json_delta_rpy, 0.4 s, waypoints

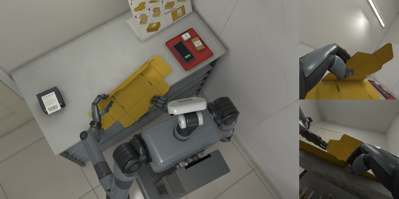R 362 -58 4, 78 62 -10, 7 7 99, 0, tips 17 38 123, 24 52 124, 6 52 125, -13 51 121. L 436 182 140, 32 -94 -12, -88 -25 -40, 25, tips 16 -27 123, 25 -68 124, 6 -69 126, -14 -60 120. Base. Camera -86 245 1572, 28 -18 -94, -44 -90 4

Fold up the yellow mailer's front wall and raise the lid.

{"right": {"position": {"x": 0.2, "y": 0.8, "z": -1.2}, "rotation": {"roll": 0.3, "pitch": 0.6, "yaw": -0.1}, "thumb": {"thumb_x": 4.3, "thumb_y": 26.4, "thumb_z": -11.9}, "index": {"index_x": -1.0, "index_y": -10.3, "index_z": -4.4}, "middle": {"middle_x": 0.0, "middle_y": -9.4, "middle_z": -5.4}, "ring": {"ring_x": 1.0, "ring_y": -7.7, "ring_z": -3.8}}, "left": {"position": {"x": 4.3, "y": 3.5, "z": 2.6}, "rotation": {"roll": -2.1, "pitch": 1.8, "yaw": 0.5}, "grip": 0.34, "thumb": {"thumb_x": 1.3, "thumb_y": 4.5, "thumb_z": 0.0}, "index": {"index_x": 0.7, "index_y": -4.0, "index_z": 0.3}, "middle": {"middle_x": 0.0, "middle_y": -3.1, "middle_z": -1.6}, "ring": {"ring_x": -1.2, "ring_y": -13.8, "ring_z": 0.8}}}
